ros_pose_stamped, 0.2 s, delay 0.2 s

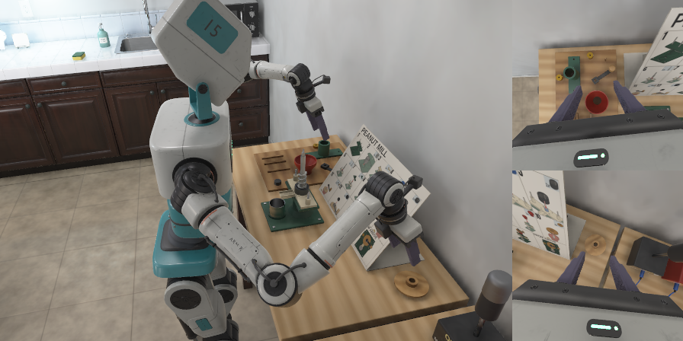R 573 -333 181, 39 16 -91, 36 -93 -1, 60. L 484 297 193, 36 9 -93, 25 -97 1, 77. Base. Camera 171 -1033 924, 4 83 -56, 100 -7 -3
right_pose: {position: {x: 0.5727, y: -0.3335, z: 0.1810}, orientation: {x: -0.960, y: -0.178, z: -0.212, w: 0.042}}
right_gripper: {position: 0.0604}
left_pose: {position: {x: 0.4842, y: 0.2972, z: 0.1926}, orientation: {x: -0.974, y: -0.125, z: -0.188, w: 0.021}}
left_gripper: {position: 0.0767}
base: {forward: 0.0000, left: 0.0000, turn_left: 0.000}

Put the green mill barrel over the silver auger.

right_pose: {position: {x: 0.5726, y: -0.3335, z: 0.1807}, orientation: {x: -0.960, y: -0.178, z: -0.212, w: 0.042}}
left_pose: {position: {x: 0.5184, y: 0.3784, z: 0.1412}, orientation: {x: -0.966, y: -0.175, z: -0.188, w: 0.035}}
